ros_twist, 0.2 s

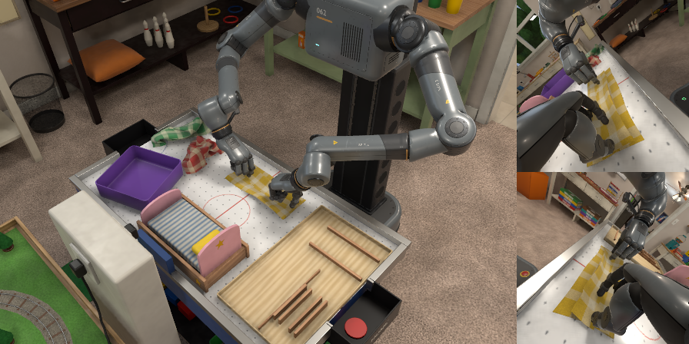R 478 -85 23, -1 1 -100, 9 100 1, 15, tips 17 24 123, 25 68 125, 6 43 75, -13 40 67. L 481 105 21, 1 0 -100, -15 99 0, 14, tips 17 -25 123, 25 -68 125, 6 -44 75, -13 -40 66. Base. Camera 1203 753 1070, -50 -52 -69, -70 72 -4

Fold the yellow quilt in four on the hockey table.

right_twist: {linear: {x: 0.000, y: 0.000, z: -0.007}, angular: {x: 0.00, y: 0.00, z: 0.00}}
right_gripper: {position: 0.015}
right_thumb: {thumb_x: 0.000, thumb_y: 0.000, thumb_z: 0.000}
right_index: {index_x: 0.000, index_y: 0.000, index_z: 0.000}
right_middle: {middle_x: 0.000, middle_y: 0.000, middle_z: 0.000}
right_ring: {ring_x: 0.000, ring_y: 0.000, ring_z: 0.000}
left_twist: {linear: {x: 0.000, y: 0.000, z: -0.007}, angular: {x: 0.00, y: 0.00, z: 0.00}}
left_gripper: {position: 0.015}
left_thumb: {thumb_x: 0.000, thumb_y: 0.000, thumb_z: 0.000}
left_index: {index_x: 0.000, index_y: 0.000, index_z: 0.000}
left_middle: {middle_x: 0.000, middle_y: 0.000, middle_z: 0.000}
left_ring: {ring_x: 0.000, ring_y: 0.000, ring_z: 0.000}
cmd_vel: {linear: {x: 0.000, y: 0.000}, angular: {z: 0.00}}
